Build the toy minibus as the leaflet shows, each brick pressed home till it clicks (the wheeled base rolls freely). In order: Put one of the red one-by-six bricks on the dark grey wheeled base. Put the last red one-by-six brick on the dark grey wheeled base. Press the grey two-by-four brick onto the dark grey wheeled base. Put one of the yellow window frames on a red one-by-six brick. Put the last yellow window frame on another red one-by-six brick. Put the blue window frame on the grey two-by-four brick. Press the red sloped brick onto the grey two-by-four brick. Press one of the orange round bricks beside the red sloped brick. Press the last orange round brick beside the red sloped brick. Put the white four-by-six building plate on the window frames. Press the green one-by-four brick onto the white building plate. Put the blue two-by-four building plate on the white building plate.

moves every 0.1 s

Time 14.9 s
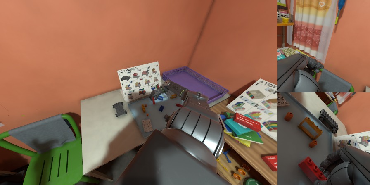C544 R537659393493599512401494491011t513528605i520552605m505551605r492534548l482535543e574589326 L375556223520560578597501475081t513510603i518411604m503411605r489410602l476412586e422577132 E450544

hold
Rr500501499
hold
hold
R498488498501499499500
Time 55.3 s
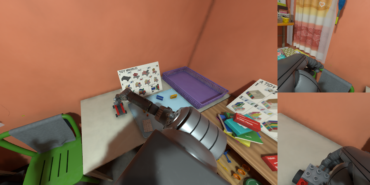C544 R456656381473596488457499590027t513519604i520558605m505558605r492536547l481535542e539613321 L375557223520560578597501475081t513510603i518411604m503411605r489410602l476412586e422577132 E450544

R501504500501501500500t502521494i499489497m500490496r500500501l501500501
R501506499501501501500t503534486i498482494m499483493
R501508499502501501500t504538482i497480493m499481492
R500509499t504539482i497479493m499481492
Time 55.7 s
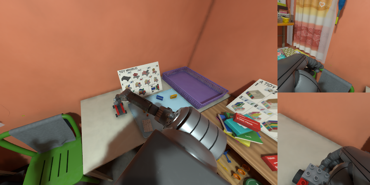C543 R456656381472595490457497590025t513520604i520558605m506558605r492536548l482535543e539613320 L375557223520559578597501475081t513510603i518411604m503411605r489410602l476412586e422577133 E450544

R500511499m499480492r499500499
R500512499501501500500
R500514499501501500500i498479492
R500514500
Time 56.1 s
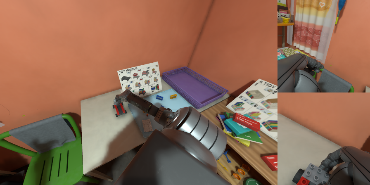C543 R455657382471595492458495591025t513520604i520558605m506558605r491536547l482535543e539614320 L375557224520559578597501475081t513510603i518411604m503411605r489410602l476412586e422577133 E450544

R500514499501500500500
R500514499500500500500
R500513499
R500509499498500499500
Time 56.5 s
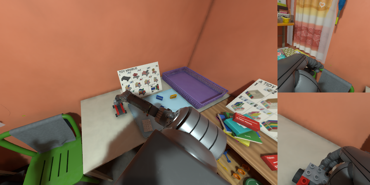C543 R455657382470595493458494591025t513520604i521558605m506558605r491536547l482535543e539614320 L375557224520559578597501475081t513510603i518411604m503411605r489410602l476412586e421577133 E450544

R500505499497499498500
R500503500496499498500
R500501500496498498500
Ri497480493m498480491l500500499e500495506
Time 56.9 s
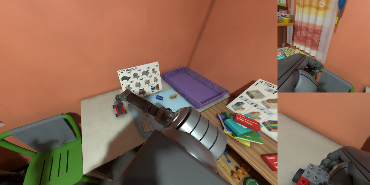C543 R456657381472595490458497591025t513520604i521558605m506558605r491536547l482535543e539614320 L375557224520559578597501475081t513510603i518411604m503411605r489410602l476412586e422577133 E450544

R500501500498499499500
hold
hold
R501502499
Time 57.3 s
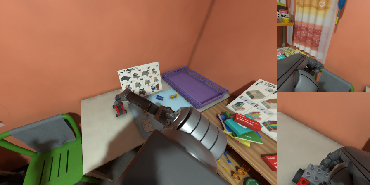C544 R456657381473596488457499590025t513520604i521558605m506558605r491536547l482535542e539613321 L375557223520560578597501475081t513510603i518411604m503411605r489410602l476412586e422577132 E450544

hold
hold
hold
hold
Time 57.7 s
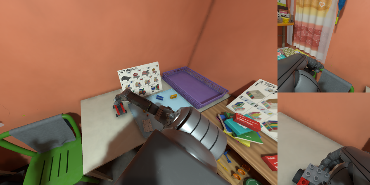C544 R456657381473596488457499590025t513520604i521558605m506558605r491536547l482535542e539613321 L375557223520560578597501475081t513510603i518411604m503411605r489410602l476412586e422577132 E450544

R501503499500500500500
R500504499501501501500
R500506499502501501500
R500508499503501501500
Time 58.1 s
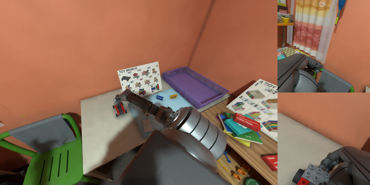C544 R456657381472595490457497590025t512520604i521558605m506558605r491536547l482535542e539613321 L375557223520559578597501475081t513510603i518411604m503411605r489410602l476412586e422577133 E450544

R500510498503501501500
R500512498503501501500
R500514498502501501500
R500515499502501501500
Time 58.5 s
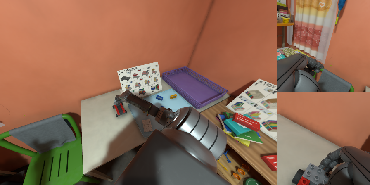C543 R455657382470595494458493591025t512520604i521558605m506558605r491536547l482535542e539614320 L375557224520559578597501475081t513510603i518411604m503411605r489410602l476412586e421577133 E450544

R499516499502501501500
R499517499
R499518499501501500500
R499517499
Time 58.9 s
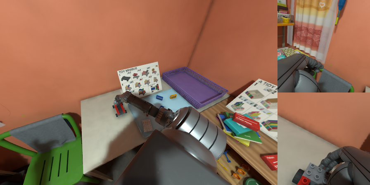C543 R455657382469595496459491591025t513522604i521559605m506559605r491536547l482535542e539615320 L375557224520559578597501475081t513510603i518411604m503411605r489410602l476412586e421577134 E450544

R499513499498500499500
R499508500496499497500
R499505501494498496500
R499503501494498496500
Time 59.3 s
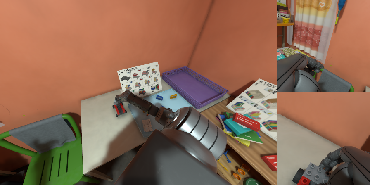C543 R455657381471595492458495591025t513521604i521559605m506559605r491536547l482535542e539614320 L375557224520559578597501475081t513510603i518411604m503411605r489410602l476412586e421577133 E450544

R500503500495499497500
R500503499
hold
hold
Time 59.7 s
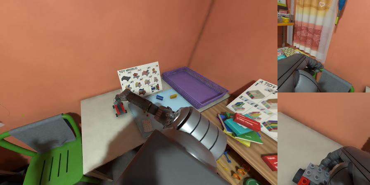C544 R456657381473596489457499590025t513521604i521559605m506559605r491536547l482535542e539613321 L375557224520559578597501475081t513510603i518411604m503411605r489410602l476412586e422577132 E450544

hold
hold
R500502499t503529489i497484495m499484494
Rt501510498i499494499m500494499
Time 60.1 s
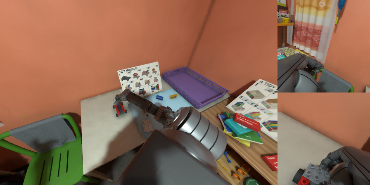C544 R456657381473596489457499590025t512521604i520559605m506559605r491536547l482535542e539613321 L375557224520560578597501475081t513510603i518411604m503411605r489410602l476412586e422577132 E450544

R500501499t500499500i500501500m500501500
R500500499t500499500i501502500
Rt500499499i501503500m500502500
R501497500t501499500i500503500m500502500
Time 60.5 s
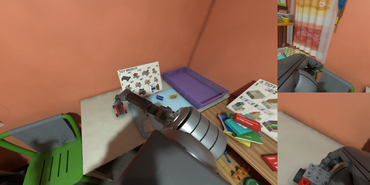C544 R456657381473596488457499590031t512518604i521561605m506561605r491536547l482535542e539613321 L375557223520560578597501475081t513510603i518411604m503411605r489410602l476412586e422577132 E450544

R501492500t501494500i500505500m500506500r500499501l500499501
R501486500i499504500m499506500r501498503l501498502
R501484500t500496500i499502500m499503500r500499505l500499503
R501485500t500499500r500499504l501498504
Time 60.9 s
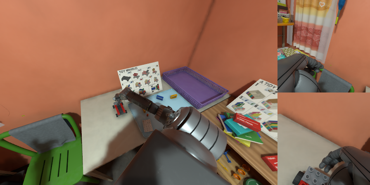C544 R456653381473596488457499590040t513513604i520565605m505566605r492534550l482534545e539612321 L375557223520560578597501475081t513510603i518411604m503411605r489410602l476412586e422577132 E450544

R501489500l500499505
Rm500499500r500500502
hold
Rr500500502
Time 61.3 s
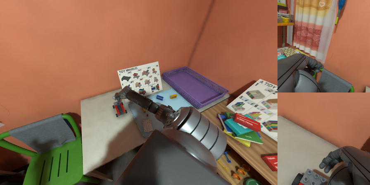C544 R456651381473596488457499590039t513513604i520565605m505565605r491534553l482533549e540612322 L375557223520560578597501475081t513510603i518411604m503411605r489410602l476412586e422577132 E450544

Rl501500501
Rr500500502
Rt500503500i500497500m500497500r500500502
R501499500t500505500i500495500m500495500
R501498500i500495500m500495500
R501498500501499499500t500504500i500495500m500495500
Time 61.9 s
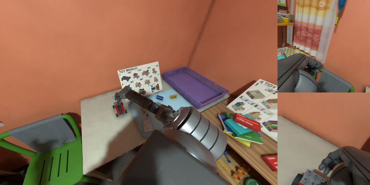C544 R456651381473596488457499590030t513517604i520560605m505561605r491534555l482533550e540612322 L375557223520560578597501475081t513510603i518411604m503411605r489410602l476412586e422577132 E450544

R500499500501499497500t500503500i500495500m500495500
R500500499502500496500t500503500i500495500m500495500
R500500499502500495500t500503500i500495500m500495500
R500500499503500495500t500503500i500495500m500495500
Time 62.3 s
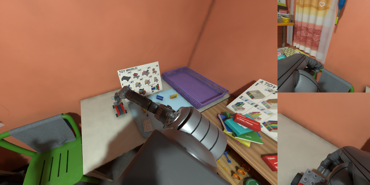C544 R456651381478597490457499590021t513520604i520554605m505555605r491534555l482533550e539611322 L375557223520560578597501475081t513510603i518411604m503411605r489410602l476412586e422577132 E450544

R500500500503500495500t500504500i500495500m500495500
R500500500503500495500i500495500m500495500
R500500500503500495500t500504500i500495500m500495500
R500499500503499494500t500504500i500497500
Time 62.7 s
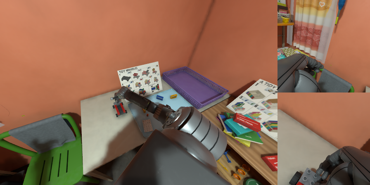C544 R456651381483598493457499590012t513524604i520549605m505549605r491534555l482533550e538611323 L375557223520560578597501475081t513510603i518411604m503411605r489410602l476412586e422577132 E450544

R500499499503499494500t500504500
R500499499503500494500t500504500
R500500499502500495500t499504500
R500500500502500495500t499500500i500499500
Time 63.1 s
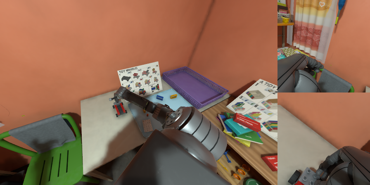C544 R455651381489599496456499590006t513529604i520548605m505547605r491534555l482533550e536611323 L375557223520560578597501475081t513510603i518411604m503411605r489410602l476412586e422577132 E450544

R500500500502500495500t500506499i499496499m500497499r500500499
R499500500503499495500t500501500i499500500m500501500r501500500
R500500500503499495500t501504499i499498499m500498499r500500499
R500500499503499495500t500500501i500502500m500502500r500500501
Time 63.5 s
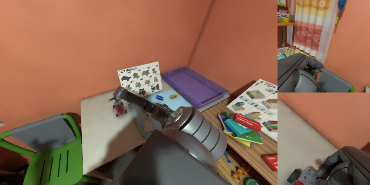C544 R455652381495600499455499590002t513532604i519546605m505547605r492534555l482533550e534610324 L375557223520560578597501475081t513510603i518411604m503411605r489410602l476412586e422577132 E450544

R500500500503500495500
R500502500
R501504500
R501506499
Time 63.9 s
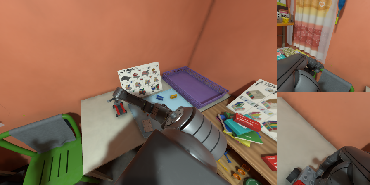C544 R455652381499600501455498590004t513531605i519547605m505548605r492534556l482533550e533610324 L375557223520560578597501475081t513510603i518411604m503411605r489410602l476412586e422577132 E450544

R502507499
R502508499t500499500
R502510500
R502511500
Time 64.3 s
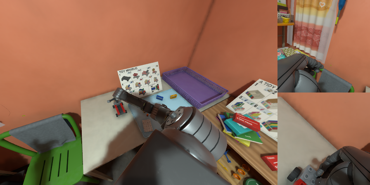C543 R455653382498600502456498590002t512532604i519548605m505548605r492534556l482533550e533611324 L375557224520559578597501475081t513510603i518411604m503411605r489410602l476412586e422577133 E450544

R502513500t500497501i501500501m500500501
R502514500
R502515499
R502516499
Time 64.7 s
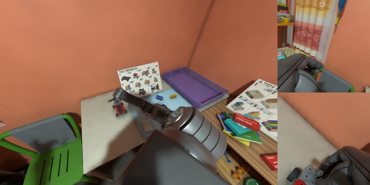C543 R455653383498600502456497590002t513532604i520546605m505547605r492534556l482533550e532611325 L375557224520559578597501475081t513510603i518411604m503411605r489410602l476412586e422577134 E450544

Rt500497500
R502513500i501502500
R501509500
R501506500i501503501
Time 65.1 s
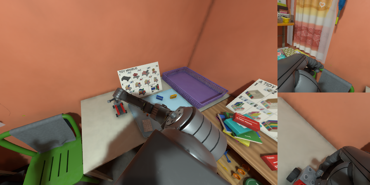C543 R455653382498600502456498590003t513531604i520546605m505546605r492534556l482533550e532611325 L375557224520559578597501475081t513510603i518411604m503411605r489410602l476412586e422577133 E450544

R501503500t500498501i501504501
R501501500t500501500i500501500m500499500r500500499
R501499500t501507498i499498499m500497499r500500498l500501499
R501497500t501511497i499496499m500496498r500500497l500500498
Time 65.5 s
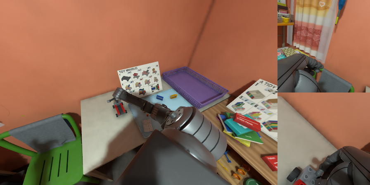C544 R455652381499600501456499590000t513534603i520545604m505545604r492534555l482533549e533611324 L375557223520560578597501475081t513510603i518411604m503411605r489410602l476412586e422577132 E450544

R502495500t501509497
R502493499t500496501i501503501m500504501r500500501l500500501
R502493499t499494502m500504502
Ri500503501
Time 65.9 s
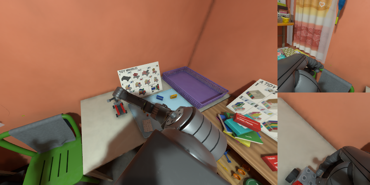C544 R455651381499600501456499590002t513533604i520547605m505547605r492534555l482533550e533610324 L375557223520560578597501475081t513510603i518411604m503411605r489410602l476412586e422577132 E450544

hold
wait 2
Rt500499500i500502500
Rt500490502i500512503m500495495
Rt500476502i500527502m499487479
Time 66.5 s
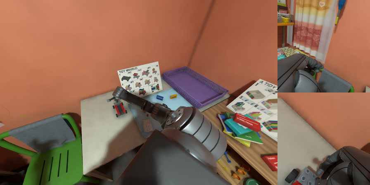C544 R455650381499600501456499590007t512529605i520551606m505547605r492534555l482533550e533610324 L375557223520560578597501475081t513510603i518411604m503411605r489410602l476412586e422577132 E450544

Rt500465500i494535499m499487465
Rt500467497i494530496m500495465
Rm501500479
Ri497507497
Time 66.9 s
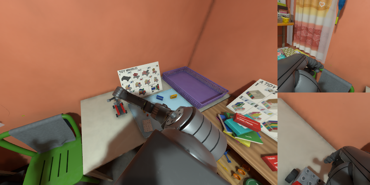C544 R455650381499600501456499590055t512493604i514587605m505536566r492534555l482533550e534610324 L375557223520560578597501475081t513510603i518411604m503411605r489410602l476412586e422577132 E450544

Rm501501496
hold
Rm500501498
Ri500503499
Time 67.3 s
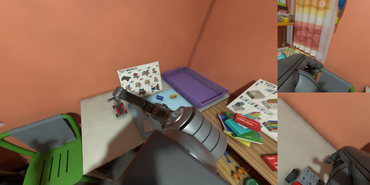C544 R455650381499600501456499590059t512490603i513586605m505537562r492534555l482533550e533610324 L375557223520560578597501475081t513510603i518411604m503411605r489410602l476412586e422577132 E450544

hold
R504497499501500501500t501503501i499500500
R511492498504501503500i500499500
R522488495509502506500
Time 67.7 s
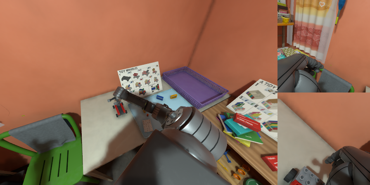C544 R457649381497600503456496590056t513492604i513585605m505536562r492534555l482533550e535610324 L375557223520560578597501475081t513510603i518411604m503411605r489410602l476412586e422577132 E450544

R532488492514503510500t500501500
R541490490518504512500e558506480
R548492488520505513500
R555494486520506511500
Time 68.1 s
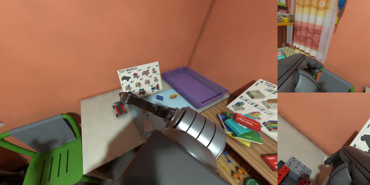C544 R469646379486596522462474589054t513492604i513583606m505536562r492534555l482533550e551612318 L375557223520559578597501475081t513510603i518411604m503411605r489410602l476412586e422577132 E450544

R563496485518506507500
R569499484510507502500
R572502486500507498500e558477479
R569505488489506496500
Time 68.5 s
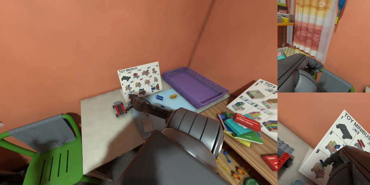C544 R490646375485593532469465588055t513492604i513583606m505536562r492534555l482533550e571610308 L375557223520559578597501475081t513510603i518411604m503411605r489410602l476412586e422577132 E450544

R564507491481505496500
R556509492478504497500
R548511493478504499500
R539513494482503500500
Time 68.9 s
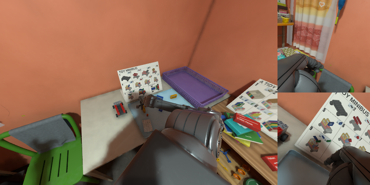C544 R507649371488599511473486595055t513492604i513583606m505536562r492534555l482533550e584598308 L375557223520560578597501475081t513510603i518411604m503411605r489410602l476412586e422577132 E450544

R529515495487502501500
R519514497492501501500
R511510498
hold
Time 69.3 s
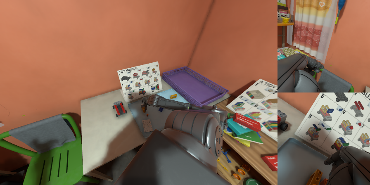C544 R513653370487599502474494596055t513492604i513583606m505536562r492534555l482533550e588594307 L375557223520560578597501475081t513510603i518411604m503411605r489410602l476412586e422577132 E450544

hold
hold
hold
R500506500t500508501i500498500
R500513500500501500500i500498500
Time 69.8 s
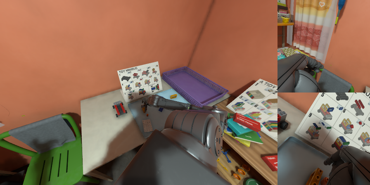C544 R513654370487599502474494596050t513496604i513580606m505536562r492534555l482533550e588594307 L375557224520560578597501475081t513510603i518411604m503411605r489410602l476412586e422577132 E450544

R500517499i500499499
R500517499t500504500i500502499
R500512499t500504500
R500507499t500504500i500503498
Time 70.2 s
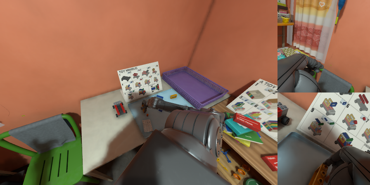C544 R513659370487599502475494597043t513501605i513578607m505536562r492534555l482533550e586597306 L375557224520560578597501475081t513510603i518411604m503411605r489410602l476412586e422577132 E450544

Rt500499500i500507498
Rt500504501i500501500m500500499
Rt500508501i500495501m500500497r500500498l500500498
Rt501512500i500492501l501500498
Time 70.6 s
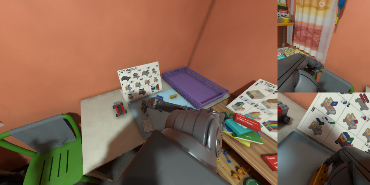C544 R513660370487599502475494597042t513503605i513579607m505537561r492534554l482533549e586598306 L375557224520560578597501475081t513510603i518411604m503411605r489410602l476412586e422577132 E450544

R501498500t500511500m500500497r500500497
R501496500m500500497l501500498
R501492500i500492501r500500498e503493505
R500490500m500500497r500500498l500500498
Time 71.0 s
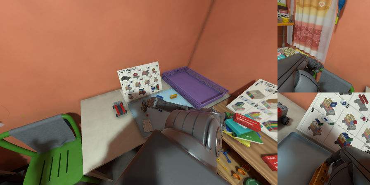C544 R513658370487599502475494597040t512505605i513578607m505537557r492534552l483533547e586597306 L375557224520560578597501475081t513510603i518411604m503411605r489410602l476412586e422577132 E450544

R500489499t501509500r500500498l500500498
R500491499m500500497r500500498
hold
Rm500500498r500500498l500501498
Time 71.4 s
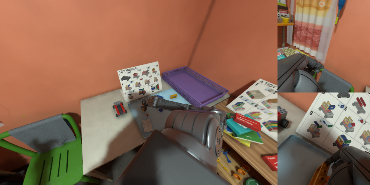C544 R513655370487599502475494597040t513505605i513578607m505537554r492533550l482533545e587595307 L375557224520560578597501475081t513510603i518411604m503411605r489410602l476412586e422577132 E450544

hold
R501499500
Rm500501499r500501499l500501499
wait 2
R497490499501500499500
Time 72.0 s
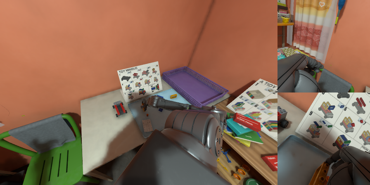C544 R513655370487599502475494597040t513505605i513578607m505538553r492534548l482535543e587595307 L375557224520560578597501475081t513510603i518411604m503411605r489410602l476412586e422577132 E450544

R491481498503499499500t500509500r499501499
R479474496509498499500
R466473494514496499500
R453476492517495500500
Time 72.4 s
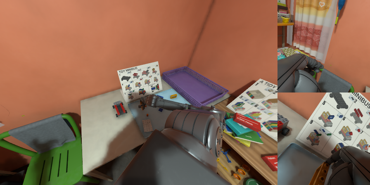C544 R508649369488599509473488596040t513505605i513578607m505538553r491535547l482535543e586596308 L375556224520560578597501475081t513510603i518411604m503411605r489410602l476412586e421577132 E450544

R444480491517493501500
R439485491510492502500
R437489492501491502500
R442493494492491501500
